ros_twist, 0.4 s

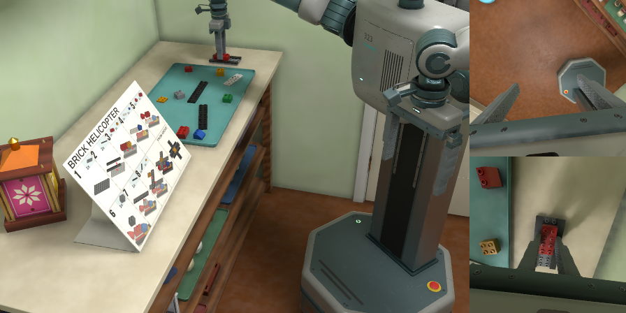R 156 -875 830, 0 0 -100, -74 -67 0, 31. L 380 359 1106, 0 0 -100, 0 -100 0, 128. Base. Camera 1077 884 1757, -38 -71 -60, -86 51 -5

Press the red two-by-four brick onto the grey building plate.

right_twist: {linear: {x: 0.001, y: 0.002, z: 0.025}, angular: {x: 0.00, y: 0.00, z: 0.00}}
right_gripper: {position: 0.000}
left_twist: {linear: {x: 0.001, y: -0.001, z: 0.000}, angular: {x: 0.00, y: 0.00, z: 0.00}}
left_gripper: {position: 0.128}
cmd_vel: {linear: {x: 0.000, y: 0.000}, angular: {z: 0.000}}
